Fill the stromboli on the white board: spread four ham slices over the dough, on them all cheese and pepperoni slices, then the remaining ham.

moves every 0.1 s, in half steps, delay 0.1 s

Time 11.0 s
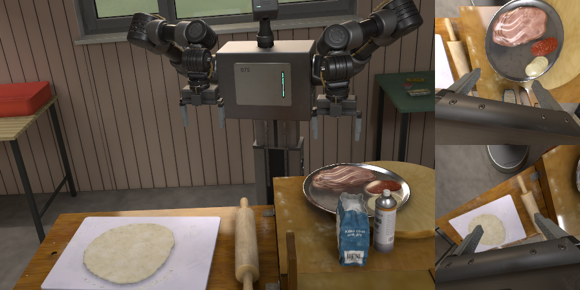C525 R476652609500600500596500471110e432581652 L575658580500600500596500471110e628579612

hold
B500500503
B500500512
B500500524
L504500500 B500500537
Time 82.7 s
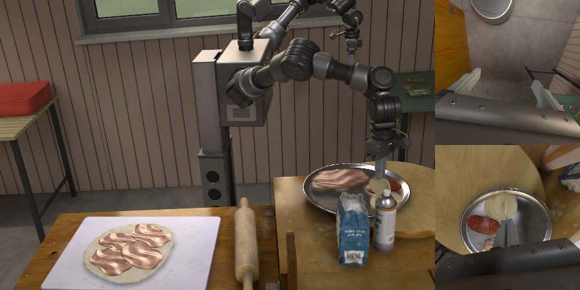C525 R603685566499600499426499433002e550601602 L637669790500600500520500598110e600590840

R343502484503518501500e344504451
R340516486503526501500e345512462
R340518487501532502500e349512477
R342518491499538503500e357502496
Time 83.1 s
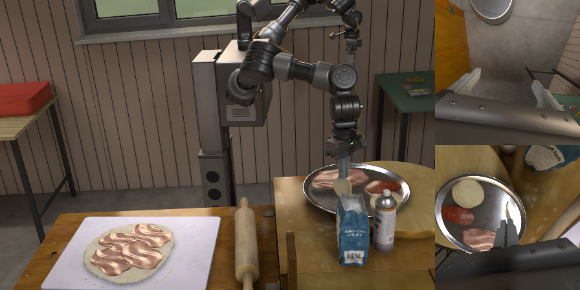C525 R574683563501600501419501441002e520599593 L637669790500600500520500598110e600590840

R341518494499542503500e363508504
R340520496501546502500e370498521
R338522497501548502500e375494533
R336520498499550503500
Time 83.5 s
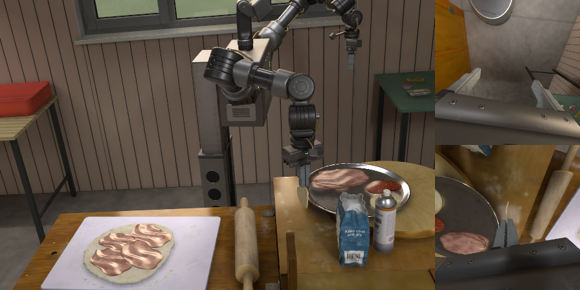C525 R544686562501600501407501464002e493600594 L637669790500600500520500598110e600590840

R338520502499548503500
R339522505501546502500
R338522508501544502500e395510553
R340524512500540500500e401514557
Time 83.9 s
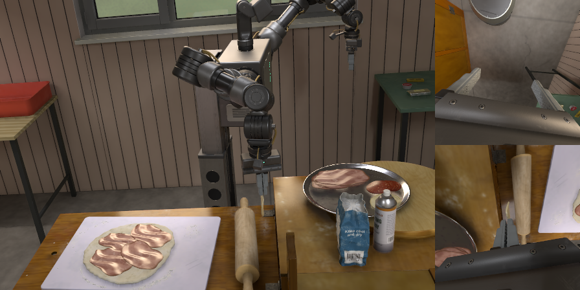C525 R513690562501600500400501495002e470600602 L637669790500600500520500598110e600590840

R341524513499536503500e408512561
R340526518499528503500
R344526521501522502500
R343528523500514500500
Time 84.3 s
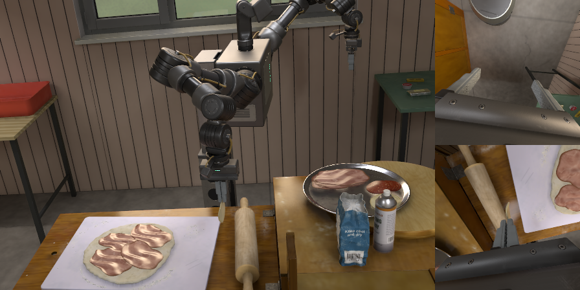C525 R483695564501600500402501519002e452602613 L637669790500600500520500598110e600590840

R343530525500508500500
R344530527e456506551
R345530529499502503500
R348528530498500505500
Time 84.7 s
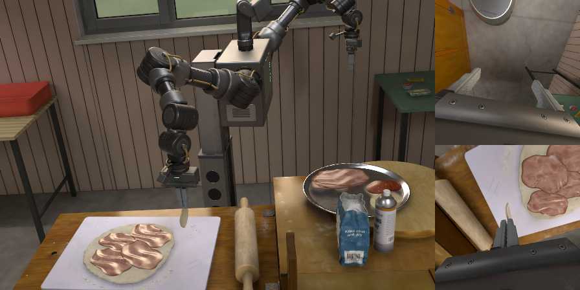C525 R453701569502600501403501525002e441604624 L637669790500600500520500598110e600590840

R350530531497500508500e482504523
R348536532495500515500e497494512
R350542531490500522500e500494504
R365558529483500527500e490510507
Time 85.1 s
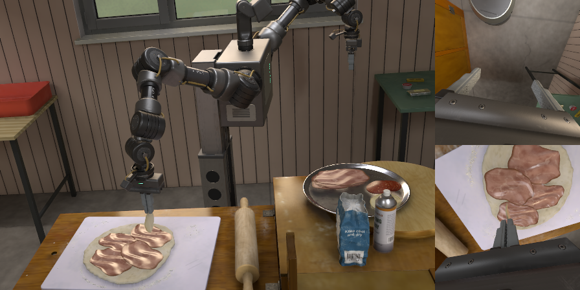C525 R424708575497600499403498525002e437605629 L637669790500600500520500598110e600590840

R385570525479500528500e479524511
R405576523479500526500e472538512
R419572519481500521500e471546513
R431566516487500514500e472550512
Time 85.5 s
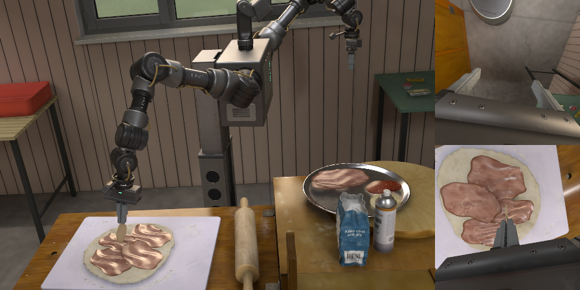C525 R400720580481597488405484526002e434609631 L637669790500600500520500598110e600590840

R439558515489500509500e473554509
R451548512494500507500e479546507
R463536509497500503517
R478520505499500503500
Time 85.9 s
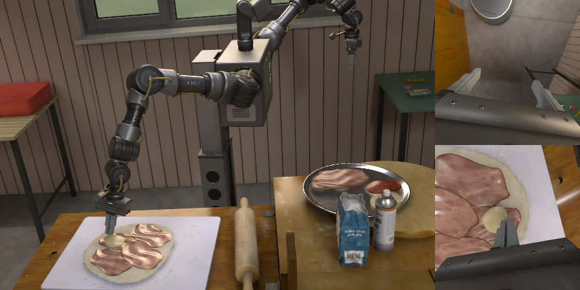C525 R388732584474595481406480528002e429619633 L637669790500600500520500598110e600590840

hold
hold
hold
hold
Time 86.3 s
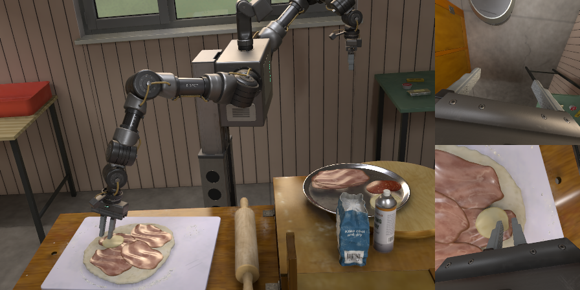C525 R385735584473594480406479528019e427622634 L637669790500600500520500598110e600590840

hold
hold
R508484499505500502500
R518464497512502503500
R545434489522504506500
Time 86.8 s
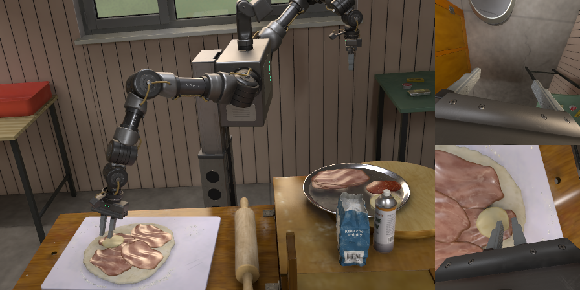C525 R386733584472594482406478527019e428621633 L637669790500600500520500598110e600590840

R576418481531506506500
R615422473533504506500
R643438470530502500500
R658452468520498491500
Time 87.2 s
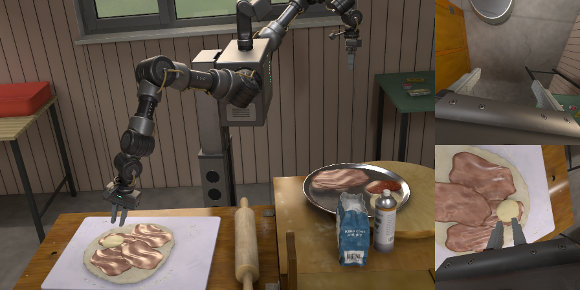C525 R402719580468595500408469525019e441608621 L637669790500600500520500598110e600590840

R662454466512492482500
R662454466507486475500e545454494
R662452466508482473500e540462496
R665454465512480473500
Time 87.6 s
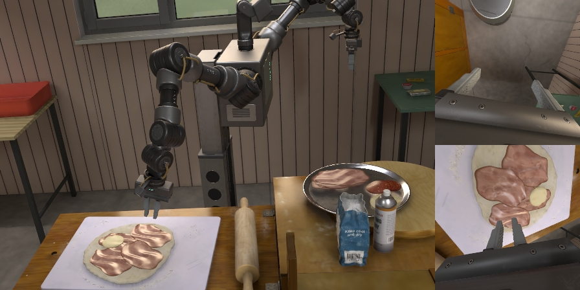C525 R432710574478597506404477517019e455598614 L637669790500600500520500598110e600590840

R665456465516476476500
R669460467517472478500
R670464471513468479500
R671466477503466481500
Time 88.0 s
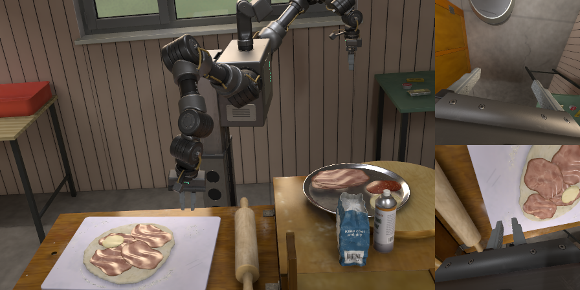C525 R463702568491599514400491499019e465593611 L637669790500600500520500598110e600590840

R670468482494466485500
R672470486486464487500
R674476489482464488500
R674480491483464490500
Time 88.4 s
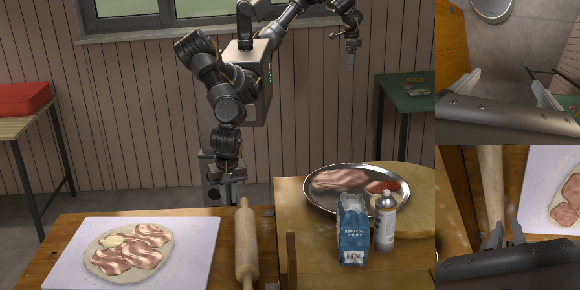C525 R495696565497600508403499477019e475589608 L637669790500600500520500598110e600590840

R673484494488464492500
R673488498493466494500
R672492501497468497500
R674496506499470498500
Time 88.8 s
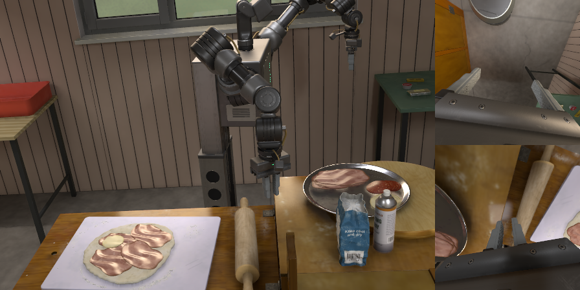C525 R528693564500600500411500455019e488588603 L637669790500600500520500598110e600590840

R671498510499472498500
R671502514499476498500
R670504517499480498500e641512499
R673506518499486498500
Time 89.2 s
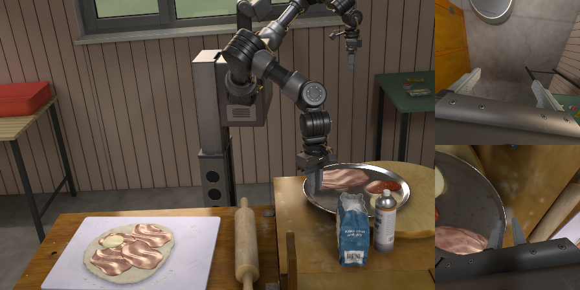C525 R561693566499600500420499440019e511591598 L637669790500600500520500598110e600590840

R671506519499490498500
R657510516498494501500
R638514513496498502500e622542522
R618526511495500504500e610550523
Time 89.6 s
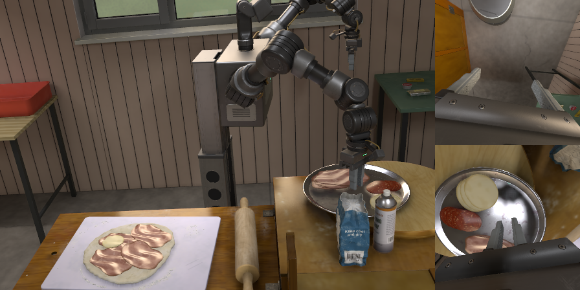C525 R592695570498600499424498435019e539595601 L637669790500600500520500598110e600590840

R602534509495500504500
R579538508495500504500
R554530505494500502500
R528516504
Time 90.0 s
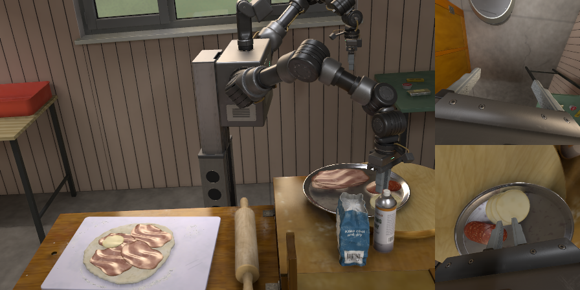C525 R610702572495600497424494435019e560604606 L637669790500600500520500598110e600590840

R509504501
hold
hold
hold
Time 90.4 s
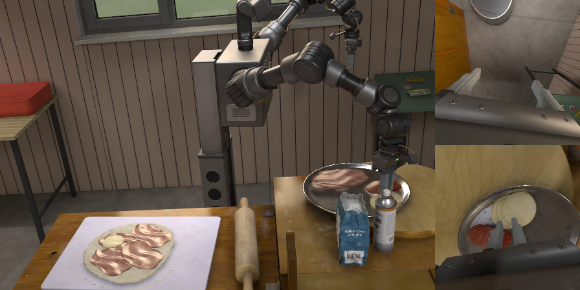C525 R612703572495600495424493435019e563607608 L637669790500600500520500598110e600590840

R502502499
R506502498
R507504495
R508504492
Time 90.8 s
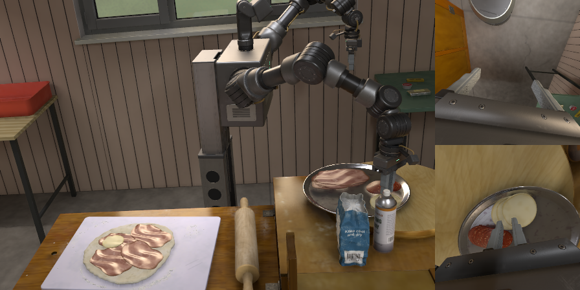C525 R613703572495600496424493435019e564607608 L637669790500600500520500598110e600590840

R506506493
R506508493
R507508495
R505508496
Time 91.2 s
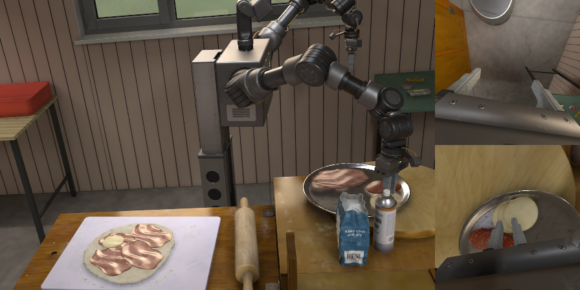C525 R614705570495600496424493435019e565609608 L637669790500600500520500598110e600590840

R504510498
R500510500
R500512500
R500512500
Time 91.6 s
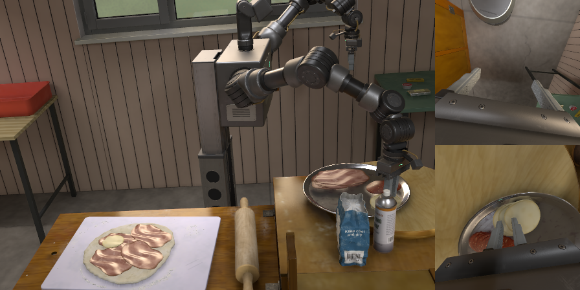C525 R615707570495600495424493435019e566611608 L637669790500600500520500598110e600590840

R500512500
R500500500
hold
hold
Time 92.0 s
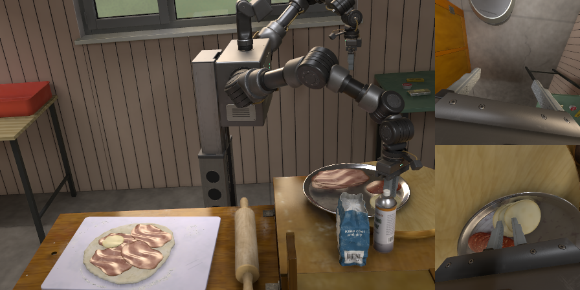C525 R615707570495600495424493435019e567611608 L637669790500600500520500598110e600590840

hold
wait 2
R500502500
R499504498
R493504494
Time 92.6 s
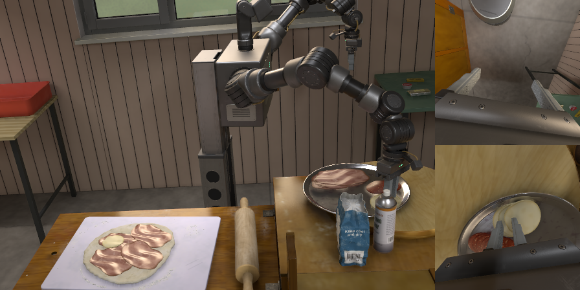C525 R615707570495600495424493435019e566611608 L637669790500600500520500598110e600590840

R490506491500500500481
R490504491
hold
hold
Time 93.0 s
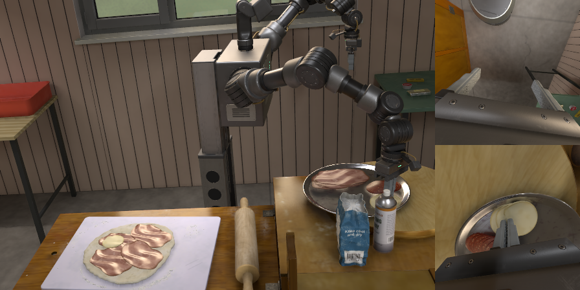C525 R613707569495600495424493435002e566611607 L637669790500600500520500598110e600590840

R499504498
R497496499
R497484499
R499474498
R499468498
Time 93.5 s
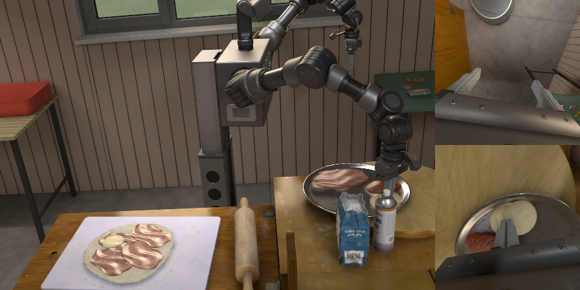C525 R613706569495600495424493435002e565610607 L637669790500600500520500598110e600590840

R498476501
hold
R500498500
hold
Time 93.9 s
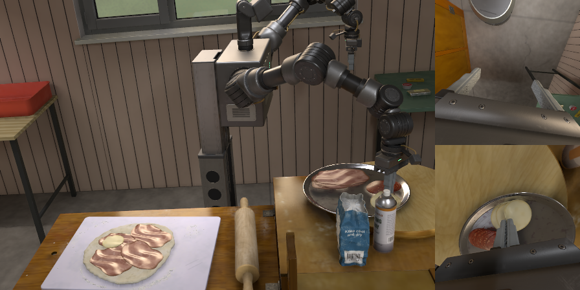C525 R613702569495600495424493435002e564608608 L637669790500600500520500598110e600590840

hold
hold
R494480501502500499500
R486458497504500498500
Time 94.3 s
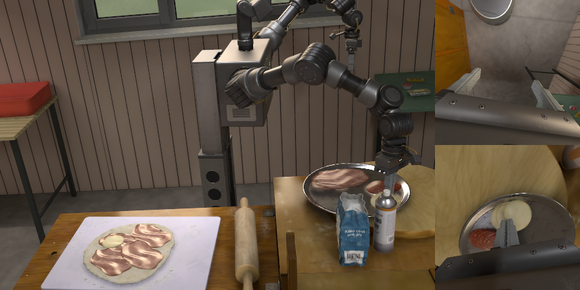C525 R613702568495600495424493435002e565608608 L637669790500600500520500598110e600590840

R471420493505500496500
R449400487506500493500
R413412478506502493500
R374446469505506496500
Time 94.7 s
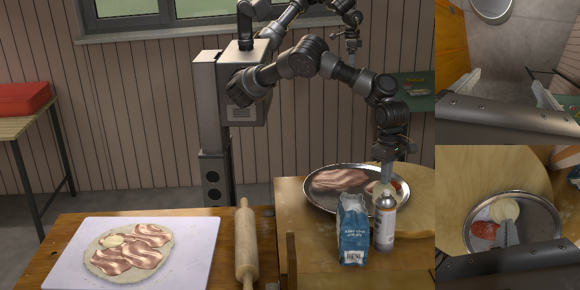C525 R608689567498600498424497435002e557600608 L637669790500600500520500598110e600590840

R350484459504514498500
R342506456503522501500
R340518455501530502500
R342518461501534502500
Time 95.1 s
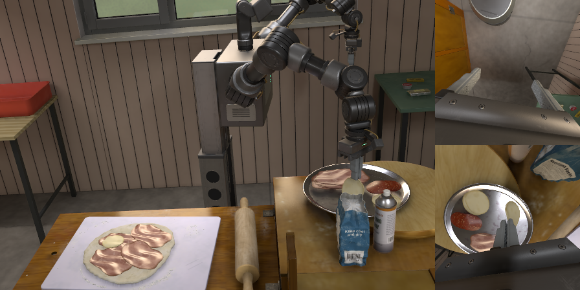C525 R582683560500600501419501442002e534592601 L637669790500600500520500598110e600590840

R339518464499540503500
R336518467499544503500
R337520469499548503500
R335522470498550501500
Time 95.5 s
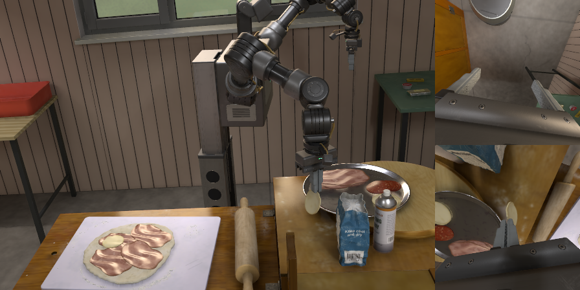C525 R552686553500600501407500463002e509593596 L637669790500600500520500598110e600590840

R337522474501548502500
R336522476501548502500
R335522479499546503500
R334524482499542503500
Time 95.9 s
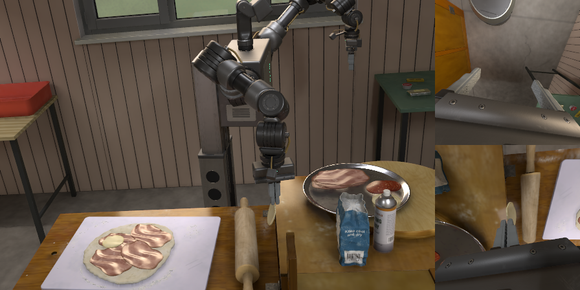C525 R521691548501600501400501494002e488597597 L637669790500600500520500598110e600590840

R333524486499536503500
R335526490498530501500
R336526492498522501500
R334528497499514503500
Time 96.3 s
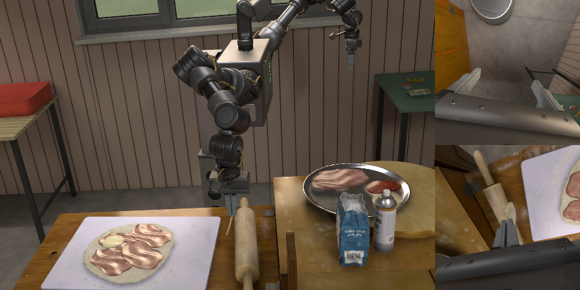C525 R490696545501600501402500518002e472600601 L637669790500600500520500598110e600590840

R337528500499508503500
R338530502
R337532504
R337532506496500500500
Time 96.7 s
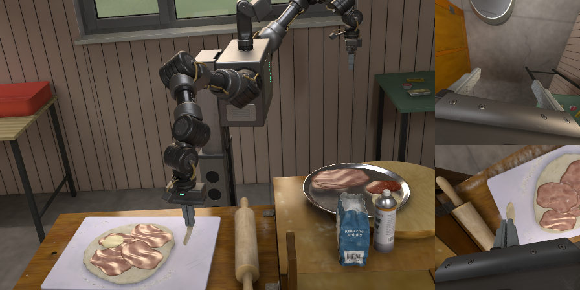C525 R459702545500600501403500525002e462605604 L637669790500600500520500598110e600590840

R337534506490500498500
R343540508482500494500
R353556512473500492500
R367572519465500489500
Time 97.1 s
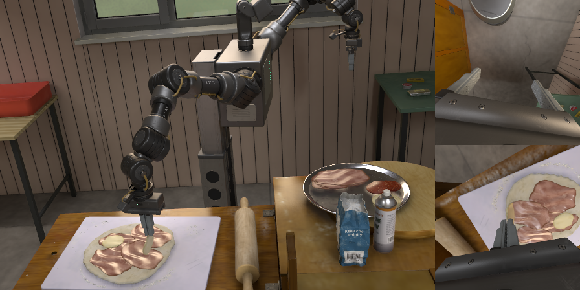C525 R428709546503600496403504525002e451615607 L637669790500600500520500598110e600590840

R388580522466500491500
R409576521471500493500
R425568519479502496500
R435562517485502500500
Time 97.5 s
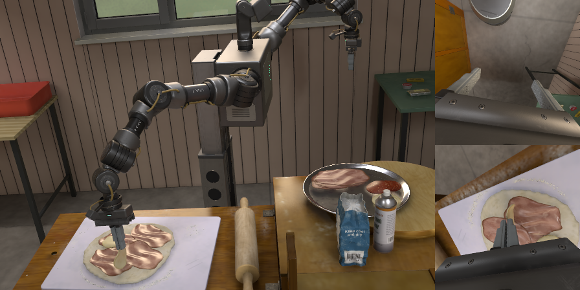C525 R405723550509596475404515523002e435630618 L637669790500600500520500598110e600590840

R446550512
R458536509494500501517
R476520506
hold
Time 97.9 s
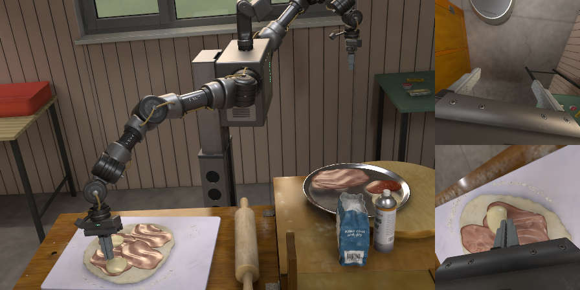C525 R395733552510594468404517522002e431643621 L637669790500600500520500598110e600590840

hold
hold
hold
hold
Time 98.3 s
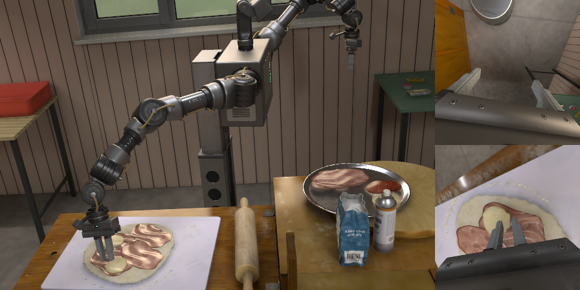C525 R393735553510594468404518522019e430644622 L637669790500600500520500598110e600590840

R506484499505500502500
R516464502512500503500
R543436504523500508500
R574420506533500510500e543404464
